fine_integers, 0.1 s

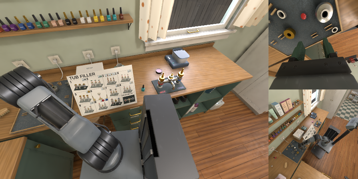R 476 -304 118, -1 1 -100, -98 18 1, 55. Base. Head -95 52. Camera -66 91 739, -5 -61 -79, -100 9 0
47631,-30402,11795,20051,-24137,-187,5521,0,0,0,-16568,9064

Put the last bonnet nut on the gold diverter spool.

50759,-31280,10412,22608,-21835,-73,5521,24,0,-1,-16545,9068
